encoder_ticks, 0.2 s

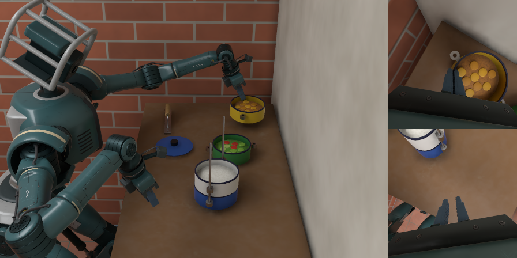R joints 92 81 -70 138 -81 84 23, 344 -246 919, 30 22 -93, 59 -81 0, 18. L joints 74 46 -44 52 -127 87 13, 633 501 869, 36 13 -92, 29 -96 -2, 2. Torso joints 246. Base. Camera 490 -1352 1775, -2 87 -50, 100 3 0
3098,2966,1255,3617,1125,3007,2309,18,2893,2568,1546,2644,599,3039,2195,2,246,0,0,2048

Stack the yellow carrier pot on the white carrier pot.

3098,2966,1254,3617,1124,3007,2308,18,2940,2567,1544,2701,602,3117,2238,0,246,0,0,2048
